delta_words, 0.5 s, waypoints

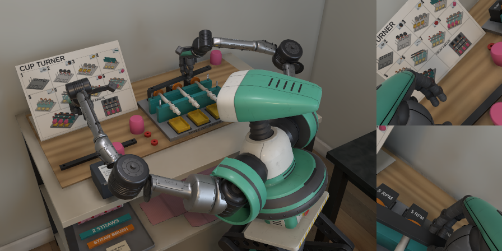R -14 901 1541, -4 100 2, -50 -3 87, 15, tips 15 27 125, 25 56 126, 6 57 125, -10 42 56, -22 42 51. L -350 873 1180, 0 100 0, 31 0 -95, 31, tips 15 -24 125, 24 -70 126, 7 -70 126, -10 -40 66, -21 -39 60. Base. Camera 1064, 0 61 80, 100 1 0

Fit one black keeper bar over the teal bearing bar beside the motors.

R right 1 down 9 tipnear 2 cw 2 tipleft 2 close 15t503518495i497489496m499494498r500501500l500500500 L right 0 open 1t500501500m500500500l500500500 B500500500
